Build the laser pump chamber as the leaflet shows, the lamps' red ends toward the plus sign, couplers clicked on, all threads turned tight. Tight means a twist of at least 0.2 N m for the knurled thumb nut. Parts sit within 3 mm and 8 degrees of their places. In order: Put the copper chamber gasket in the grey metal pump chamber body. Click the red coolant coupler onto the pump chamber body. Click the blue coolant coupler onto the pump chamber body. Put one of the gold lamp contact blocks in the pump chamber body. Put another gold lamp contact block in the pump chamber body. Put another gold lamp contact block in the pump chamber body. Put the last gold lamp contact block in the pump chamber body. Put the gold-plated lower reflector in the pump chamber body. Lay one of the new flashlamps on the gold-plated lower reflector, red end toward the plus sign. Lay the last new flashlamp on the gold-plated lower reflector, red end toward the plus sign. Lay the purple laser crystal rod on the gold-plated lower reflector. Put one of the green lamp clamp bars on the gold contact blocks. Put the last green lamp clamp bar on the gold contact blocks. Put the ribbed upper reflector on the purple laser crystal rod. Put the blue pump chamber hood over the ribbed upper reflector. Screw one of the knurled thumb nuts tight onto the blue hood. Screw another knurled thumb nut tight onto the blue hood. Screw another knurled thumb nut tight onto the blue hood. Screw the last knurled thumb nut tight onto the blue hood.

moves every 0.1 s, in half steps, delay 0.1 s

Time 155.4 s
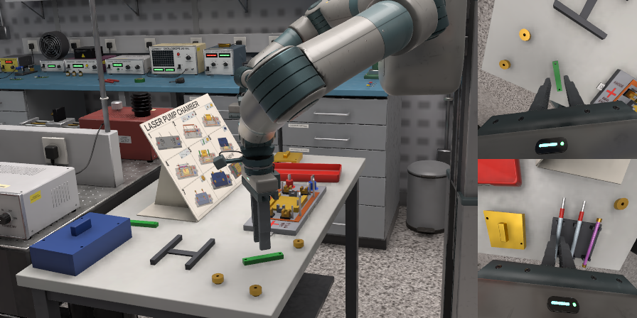C517 R501654762500600500407500536008e570540781 L505649562500600500474500596034e517544487

R507452493
R515438481
R532432458
R549430434
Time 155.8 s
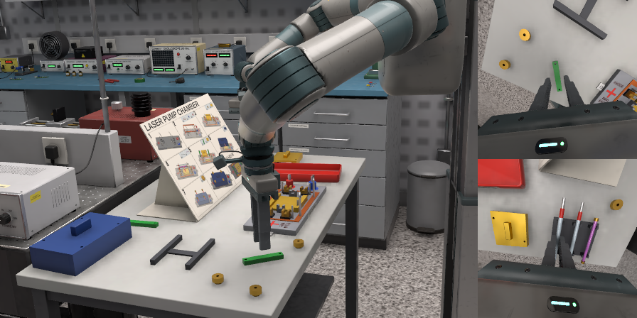C517 R501648761500600500407500536008e572538782 L505649562500600500474500596034e517544487

R564434409e530474512
R575442395e524476509
R578450384499502499500
R578458378
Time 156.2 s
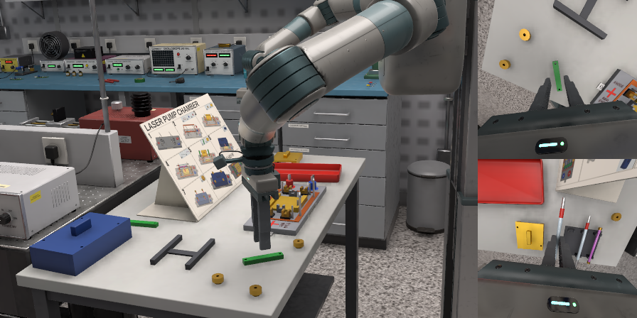C517 R510638749500600500407500536008e578533784 L505649562500600500474500596034e517544487

R570464371
R560470364
R550474357e430508475
R539478355
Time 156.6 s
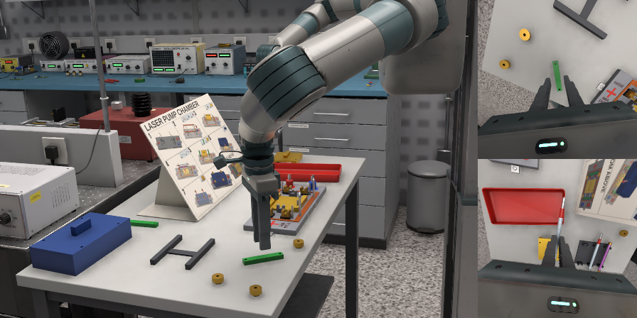C517 R521632729500600500407500536008e578533784 L505649562500600500474500596034e517544487

R528480352
R520484351
R512488348
R508490347500498500500e359530410
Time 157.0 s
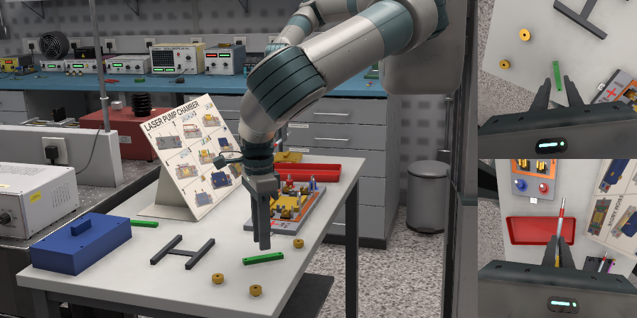C517 R526629705500600500407500537008e562536778 L505649562500600500474500596034e517544487

R506494348e359532396
R506494348e364532384
R506496348e373534376
R509496348e382536366
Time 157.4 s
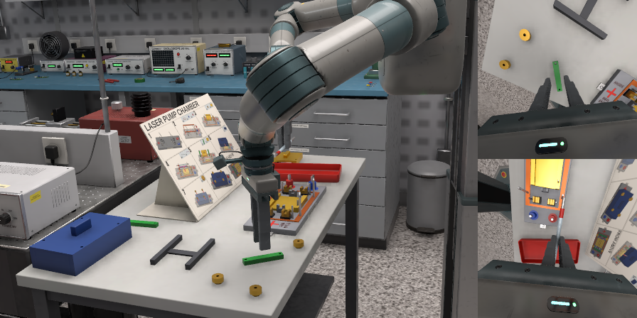C517 R527628681500600500407500536008e540541762 L505649562500600500474500597034e517544487

R512500348e393540360
R513502350e405540354
R513508355e419538353
R514518364
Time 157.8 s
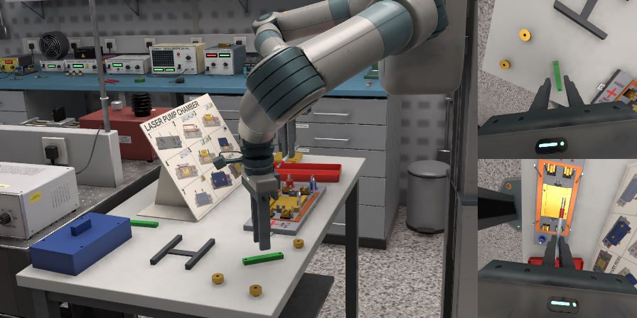C517 R528628657500600500407500536008e522547740 L505649562500600500474500597034e517544487

R513528388
R511540419
R509552450
R505568477
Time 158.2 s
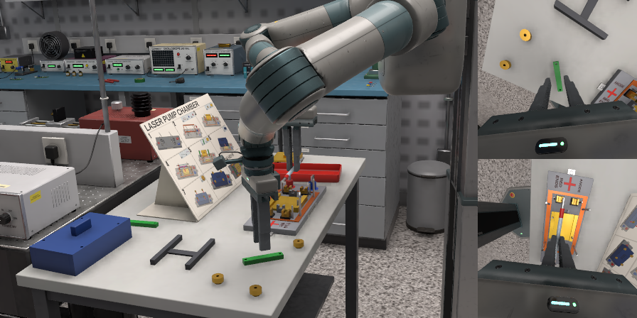C517 R530632638501600501407500536008e513554720 L505649562500600500474500596034e517544487

R504574493
R503568500
R503550500
hold
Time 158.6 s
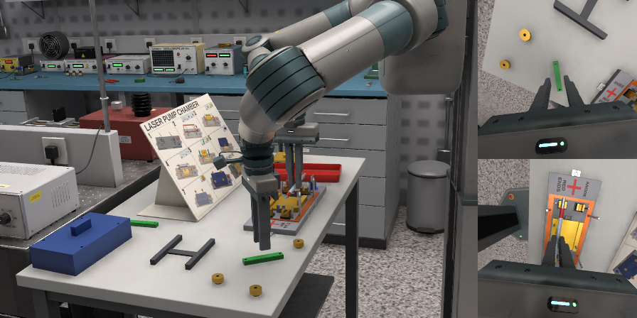C517 R530643635501600500407501536008e515562717 L505649562500600500474500597034e517544487

hold
R501502501
R503500503
hold
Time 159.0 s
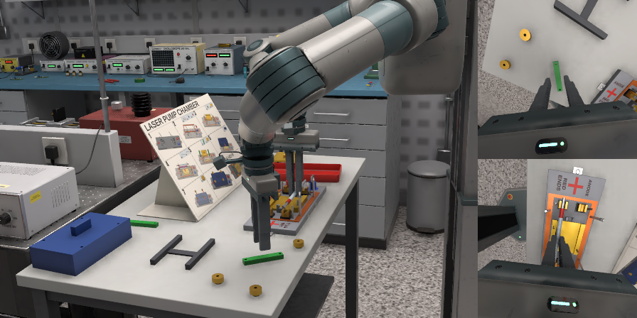C517 R530646634501600500407500536008e515564716 L505649562500600500474500596034e517544487

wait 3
R503498503
hold
hold
R502500504
R502504504
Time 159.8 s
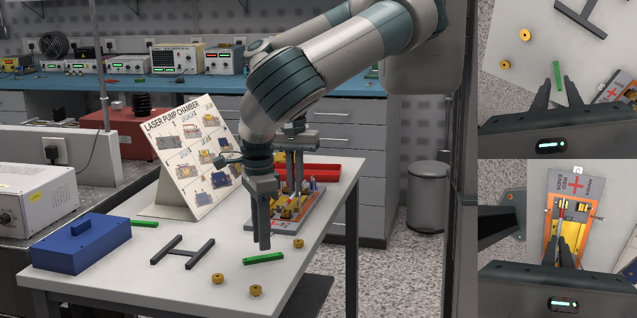C517 R530647635500600500407500536008e516564717 L505649562500600500474500596034e517544487

R500508503
R501512501
R501512501
R503512503500500503500
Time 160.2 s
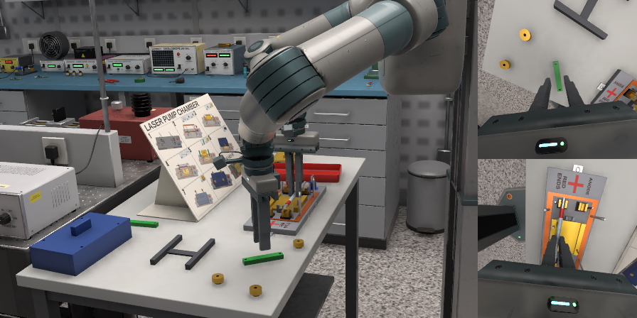C517 R530648635500600500407500536008e516565717 L505649562500600500474500596034e517544487

R503512503
R501512501
R501512501500500500500
R501512501
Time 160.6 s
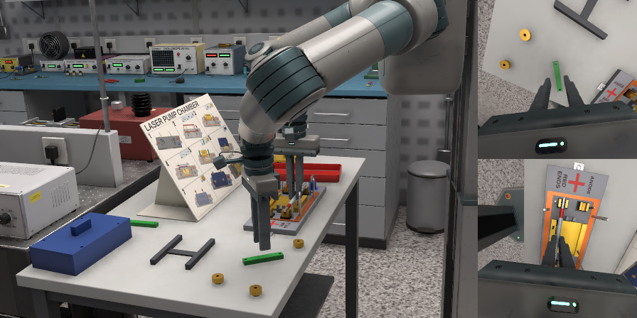C517 R530650635499600500407499536008e517566717 L505649562500600500474500596034e517544487

R501512501
R503512500e500502497
R503510500e499500499
R501498501
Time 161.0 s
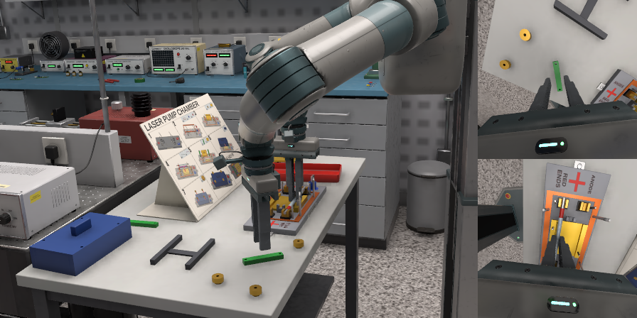C517 R530652635500600500407500536008e517567717 L505649562500600500474500596034e517544487

hold
hold
hold
hold
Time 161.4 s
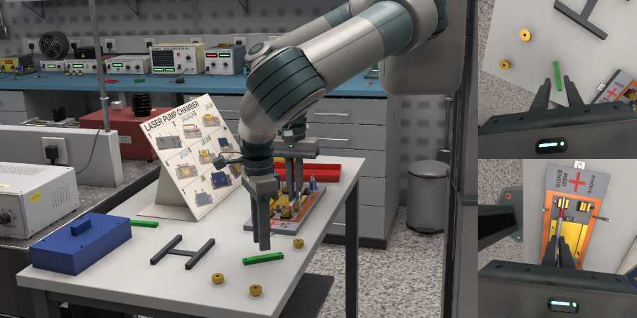C517 R530652635500600500407500536008e517566717 L505649562500600500474500597034e517544487

hold
R503498503500500500508
R503496503
hold
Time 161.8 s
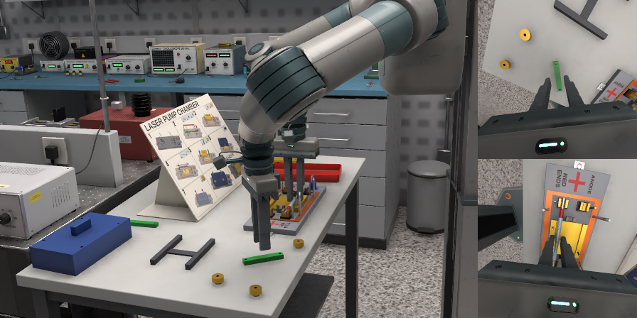C517 R530652635500600500407500536016e517566717 L505649562500600500474500596034e517544487

R501492501
R503480500
R503464500
R503440500
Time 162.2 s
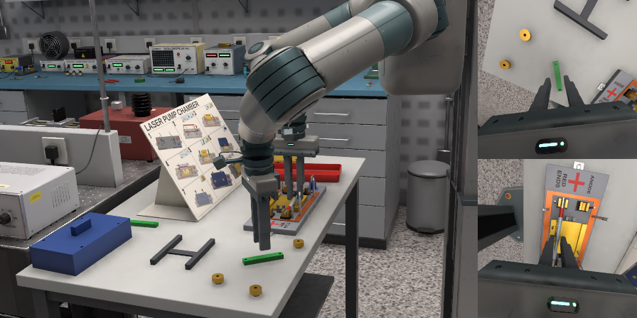C517 R530650635500600500407500536016e516566717 L505649562500600500474500596034e517544487

R503422503
R502420507
R500430514
R494444536
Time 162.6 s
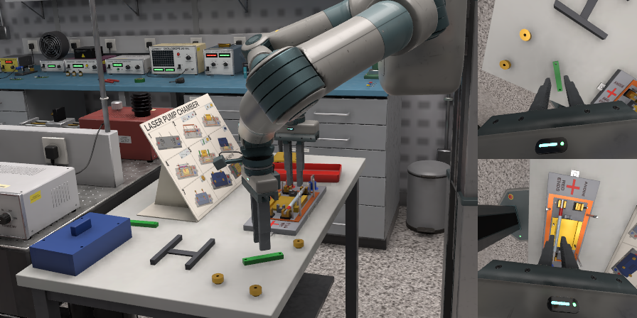C517 R530639635500600500407500536016e514560717 L505649562500600500474500596034e517544487

R489454561500500500508
R482462594
R477470619
R472476636
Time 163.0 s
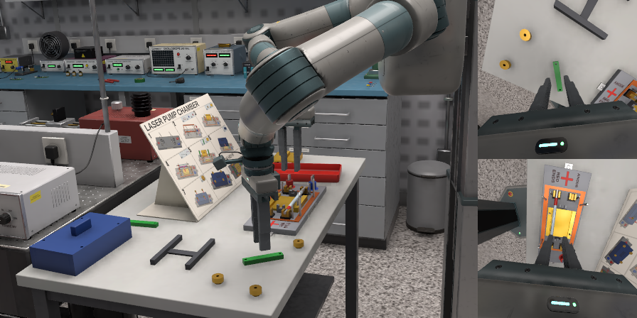C517 R528631645500600500407500536024e516553726 L505649562500600500474500596034e517544487

R471480644e578446638
R470486645e588448634
R468492646500502500500e596450625
R467498648
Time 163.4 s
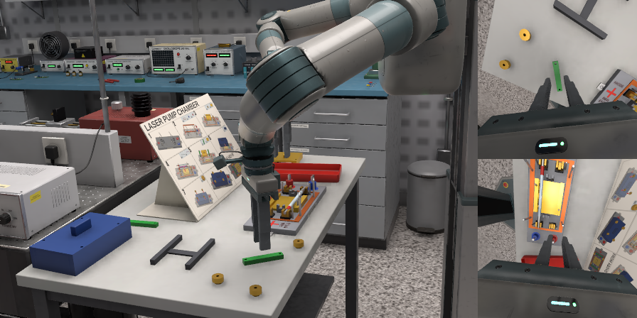C517 R522629668500600500407500536024e527545748 L505649562500600500474500596034e517544487

R465504647
R464510645
R461516645501502501500
R460518644e586480560
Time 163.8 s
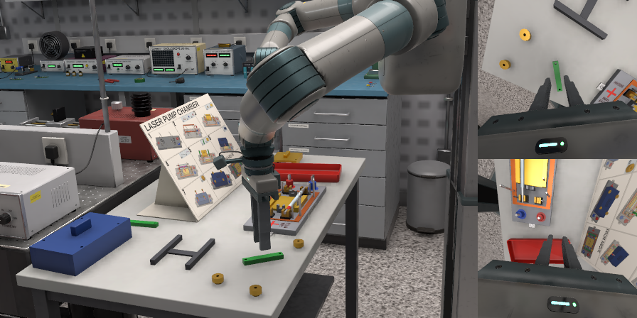C517 R516630691500600499407500536024e544540766 L505649562500600500474500596034e517544487

R458522642e578478552
R458522642501502501500
R458520642
R455516643
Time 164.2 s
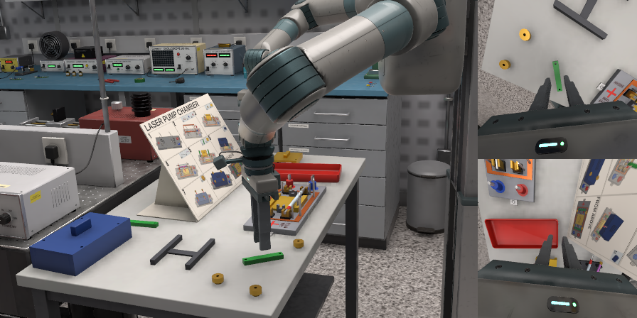C517 R509633714500600500407500537024e558536775 L505649562500600500474500596034e517544487

R454514641
R453512643
R452510640500498500500e523490511
R452510640
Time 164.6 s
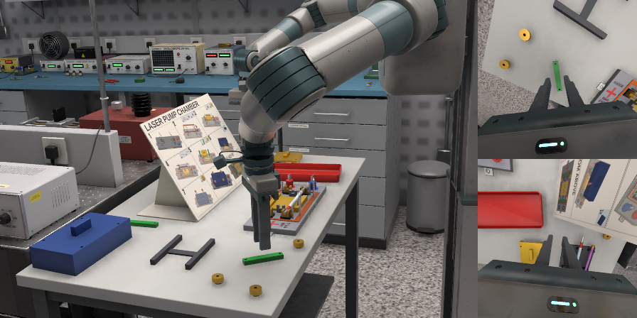C517 R501636736500600500407500538024e566535780 L505649562500600500474500596034e517544487

R452512637
R455520626501498501500
R463528608
R474534580
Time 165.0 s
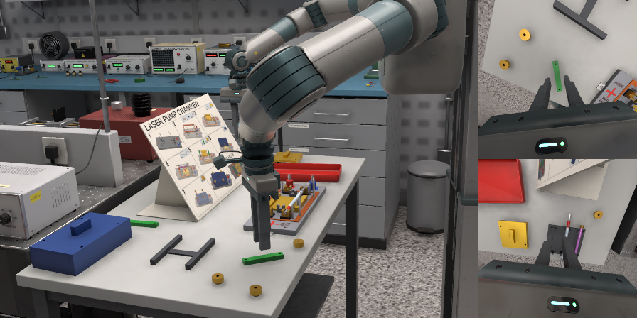C517 R494639758500600499407501537024e568535781 L505649562500600500474500596034e517544487

R484534551501498501500
R491524524
hold
hold
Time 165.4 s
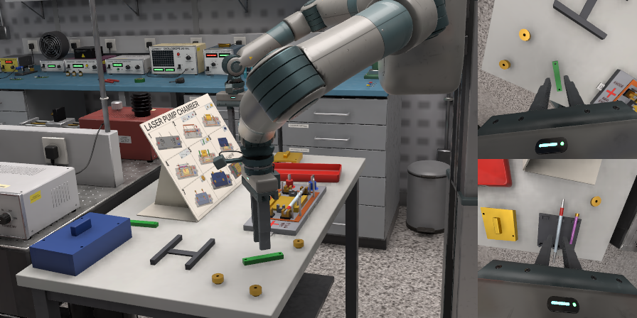C517 R491644766500600499407501536024e566538779 L505649563500600500474500597034e517544487

hold
R503498500
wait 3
R503498497
R501496496
hold
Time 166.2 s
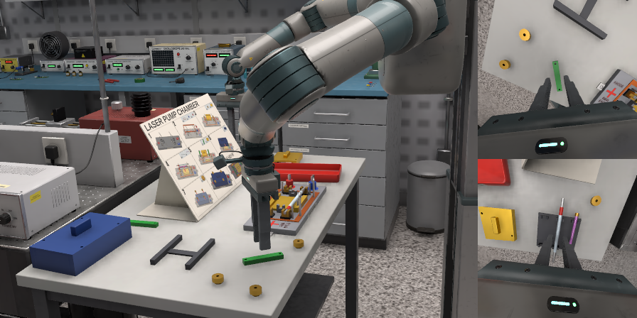C517 R491644766500600500407500536024e566538779 L505649562500600500474500596034e517544487

hold
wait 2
R501514499
R501532496
R503546497
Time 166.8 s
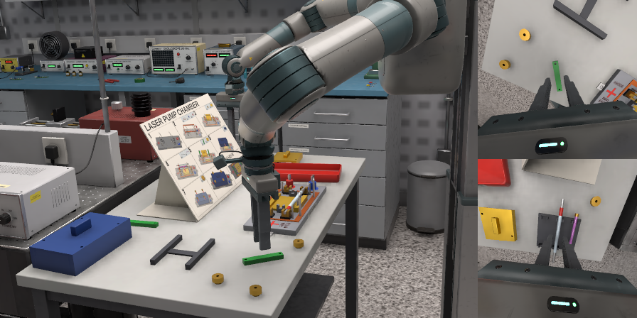C517 R490644766500600500407500536024e566538779 L505649562500600500474500596034e517544487

R503548497
R501538499
R501526499
hold
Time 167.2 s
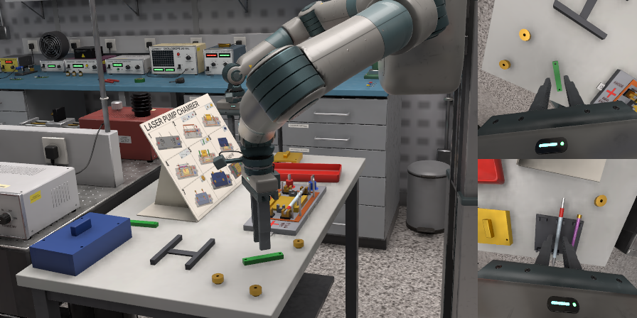C517 R490652766500600500407500536024e564542778 L505649562500600500474500596034e517544487

R501504499501500501500
hold
hold
hold
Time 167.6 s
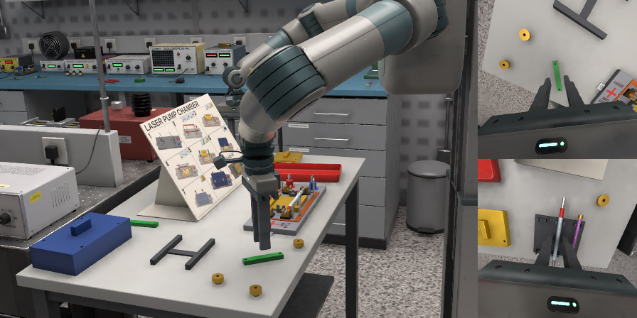C517 R490654766500600500407500536024e563543777 L505649562500600500474500597034e517544487

R501498499500500500483
hold
hold
hold
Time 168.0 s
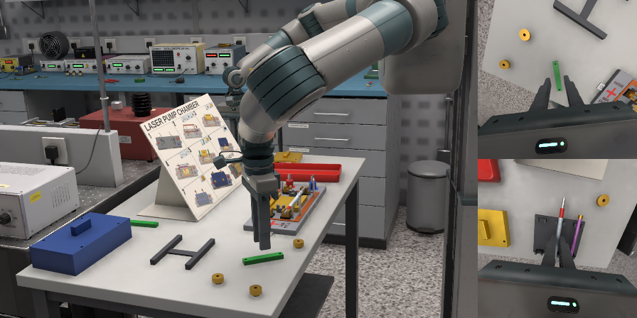C517 R490654766500600500407500536008e563543777 L505649562500600500474500596034e517544487

R503494500500500500497
R503480500
R504464498
R512450490
R525444480500498500500
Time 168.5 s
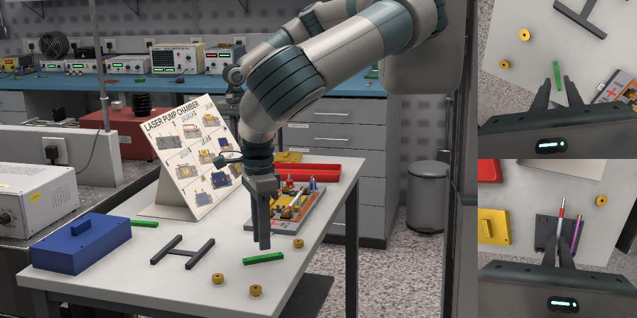C517 R490651766500600500407500536008e564542778 L505649562500600500474500596034e517544487

R546444461500494500500e532466519
R566448442500490500500
R589456424500488500500
R600462413500486500500
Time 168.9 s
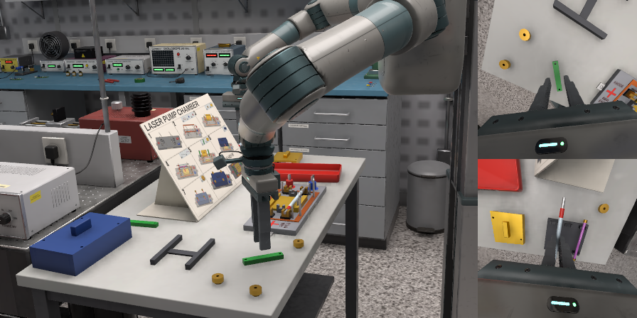C517 R498642760499600500405499532008e570537781 L505649562500600500474500596034e517544487

R602468404499486499500
R598474394499488499500
R586478383
R573480374500494497500e484500496
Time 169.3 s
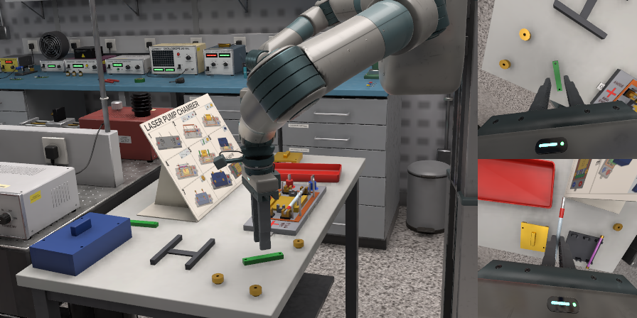C517 R513638744499600500403499526008e579534784 L505649562500600500474500596034e517544487

R553480366500498497500
R535480359499502499500
R515482357500508500500
R501486354500510500500
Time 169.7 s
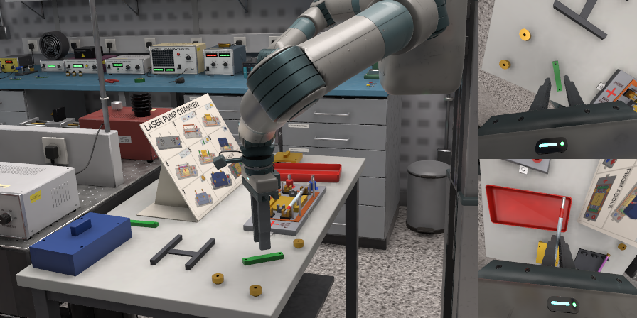C517 R521635723500600501403500525008e574535783 L505649562500600500474500596034e517544487

R489486355500512500500e378526439
R487488355499512499500e372522428
R485488353499512499500
R485488353499510501500
